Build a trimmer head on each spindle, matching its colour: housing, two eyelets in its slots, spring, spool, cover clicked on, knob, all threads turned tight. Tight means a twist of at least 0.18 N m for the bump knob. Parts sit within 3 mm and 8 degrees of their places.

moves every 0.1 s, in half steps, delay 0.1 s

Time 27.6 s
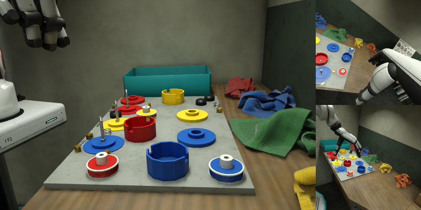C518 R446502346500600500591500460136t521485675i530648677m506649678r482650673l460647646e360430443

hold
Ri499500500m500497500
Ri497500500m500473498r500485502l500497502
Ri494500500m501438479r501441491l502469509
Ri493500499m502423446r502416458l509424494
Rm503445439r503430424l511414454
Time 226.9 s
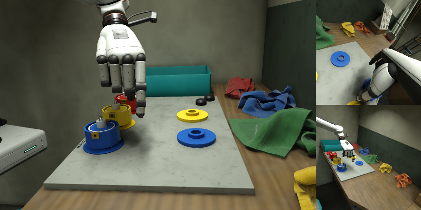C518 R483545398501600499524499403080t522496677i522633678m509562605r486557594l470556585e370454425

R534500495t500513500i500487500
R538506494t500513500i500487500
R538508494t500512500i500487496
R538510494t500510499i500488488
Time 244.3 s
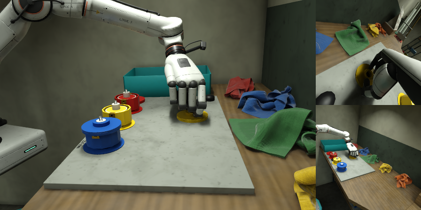C518 R523569433501600500524500403022t524536655i524596656m509562605r486557594l470556585e412481440

Ri501495499m500500495r500500496l501501496
Rt501507499i501494499m500500495r500500496l501501496
Rt501507499m500500496r500500496
R498498498m500500496r500501496l501501497
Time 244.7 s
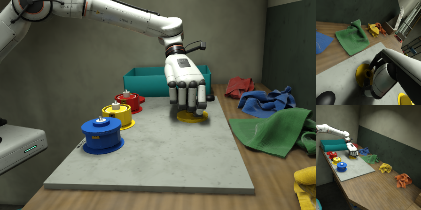C518 R523569433501600500524500403020t524537654i524595656m509562599r486557588l470556580e412481440

R496488499m500500496r500501496l500501497
R491474497m500500496r499501496l500501497
R475458496m500500496r499501496l500501497
R457448495
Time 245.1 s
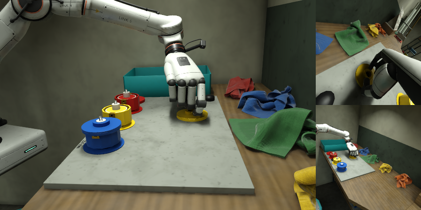C518 R522567433500600500524500403020t524537655i524595656m509562593r486558583l470558575e411480440

R438446493m500501497r500502498l500501498
R425450489
R417456488m500502498r500502499
R417462488
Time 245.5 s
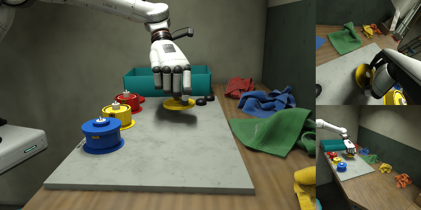C518 R510557431501600500524500403020t524537655i524595656m509562590r486560580l469559573e399468438

R417466488
R413468487
R411472487
R411476487500502502500
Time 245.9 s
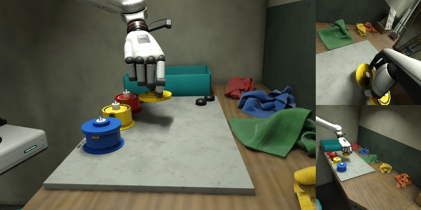C518 R492549429502600500524500403021t524537655i524595656m509564589r486560580l469559573e382458434

R411480489
R411486489
R425502489
R440518489
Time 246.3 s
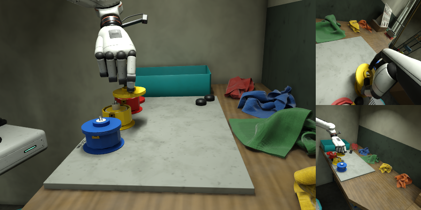C518 R473545427502600500524500403021t524537655i524595656m509564589r486560580l469559573e364452429

R463526494
R486526498
R500518500
R500510500
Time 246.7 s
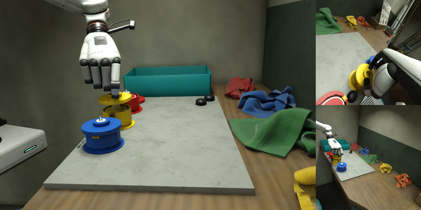C518 R465550426501600500524500403021t524537655i524595656m509564589r486560580l469559573e358451428

R500500498
hold
hold
hold
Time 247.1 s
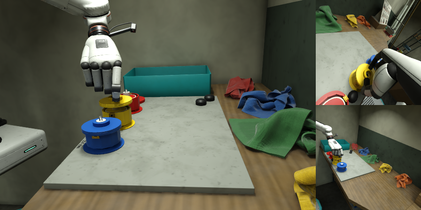C518 R465552426501600500523500403021t524537655i524595656m509564589r486560580l469559573e359452428

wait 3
R498504498
R496508499
R496510499
R498510498500498498500
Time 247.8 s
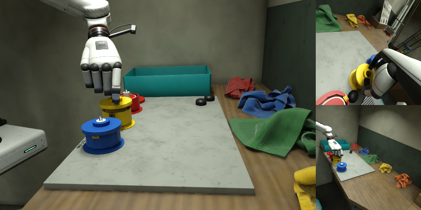C518 R465553425501600500523500403021t524537655i524595656m509564589r486560580l469559573e360452428

R498510498
R498508498
hold
hold
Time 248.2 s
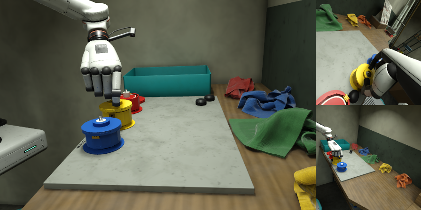C518 R465555425501600500524500403021t524537655i524595656m509564589r486560580l469559573e360452428

hold
hold
R500500498
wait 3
R498502498
R498506500502500500500
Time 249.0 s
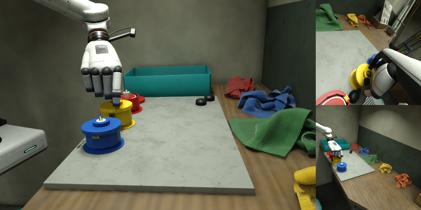C518 R465556425501600500524500403021t524537655i524595656m509564589r486560580l469559573e360452428

R498508500
R498508498
R498508498
R498510498
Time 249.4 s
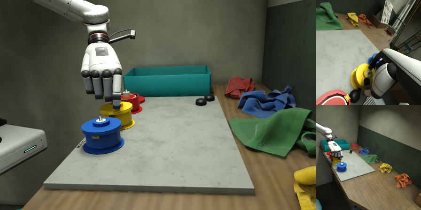C518 R465557425501600501524500403021t524537655i524595656m509564589r486560580l469559573e360452428

R498518498
R498526498
R498532498
R498534498
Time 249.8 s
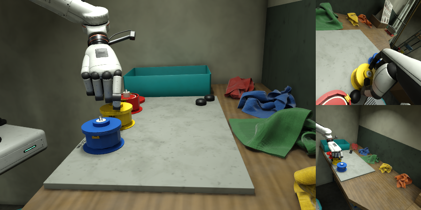C518 R465558425503600501524500403021t524537654i525595655m509564589r486560580l469559573e361452428

hold
hold
hold
R496522499
R496512499
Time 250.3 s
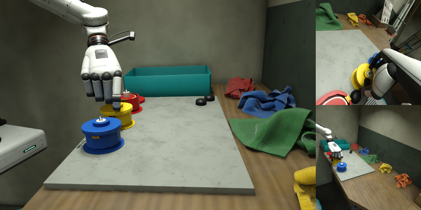C518 R465559425503600501524500403021t524537653i525595654m509564589r486560580l469559573e361452428

R496504501
R498498500
R498494498
R498492498
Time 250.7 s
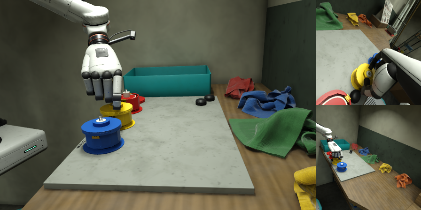C518 R465558426502600501524500403021t524538655i525595656m509564589r486560580l469559573e360452428

R498490498t500505498r499501499
R498490498t500503498i500495498
Rt500504498
R500494500
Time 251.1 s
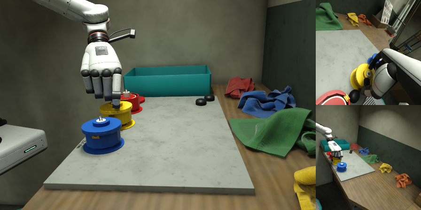C518 R465556425501600501524500403021t524537655i524595656m509564589r485561580l469559573e360452428

R500496500t500504499i501496499
Ri501495498
R498498498t500502499i501498499m500500501
Rt500503499i501497499m500500502r500500501l501500501
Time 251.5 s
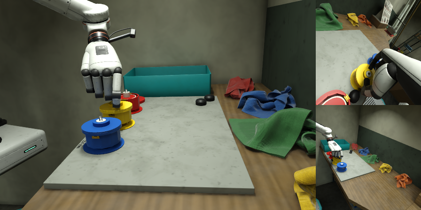C518 R465556426501600501524500403021t524537655i524595656m509564589r485561580l469559573e360452428

Rt500504499
Rt500504499i500496499
Rt500502499i500497499
Rm500499501r500499501l501499501
